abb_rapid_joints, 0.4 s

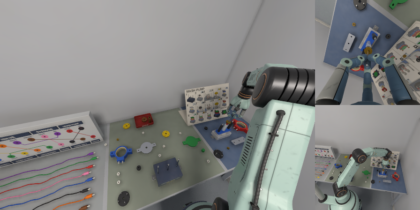R joints 50 31 79 4 67 -51, 352 -433 207, -4 0 -100, 100 -1 -4, 2, tips 0 -9 148, 8 4 147, -8 4 147. Torso joints 289. Base. Camera 52 183 700, 73 -24 -64, -32 -95 0
MoveAbsJ [50.2,30.9,79.2,3.8,66.8,-50.8], vmax, fine, tool0;
g_MoveTo 1.5;
Set_thumb [0.0,-8.6,147.5];
Set_index [7.9,4.1,146.9];
Set_middle [-7.7,4.2,147.0];
Set_torso [288.8];
Set_base [0.0,0.0,0.0];

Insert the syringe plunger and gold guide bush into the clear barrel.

MoveAbsJ [50.0,30.6,80.1,3.8,66.2,-50.6], vmax, fine, tool0;
g_MoveTo 0.1;
Set_thumb [0.0,-2.5,144.8];
Set_index [1.6,0.4,143.2];
Set_middle [0.4,-2.1,141.5];
Set_base [0.1,-0.1,0.0];
